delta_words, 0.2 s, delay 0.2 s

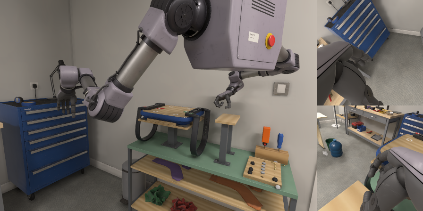R 421 204 1110, -9 88 -47, -99 -5 11, 16, tips 15 25 108, 23 68 110, 5 44 74, -11 40 66, -27 37 60. L -437 198 858, 0 100 0, 55 0 -84, 96, tips 15 12 123, 26 -105 124, 5 -106 125, -16 -106 122, -40 -102 103. Base. Camera 1263, 0 17 99, 100 -2 0

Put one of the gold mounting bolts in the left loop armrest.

R right 76 down 12 near 72 tipnear 10 ccw 6 tipleft 4 close 4t500503500i499497500m500500500r501500500l500500499 L right 0 tipaway 0 B500500500
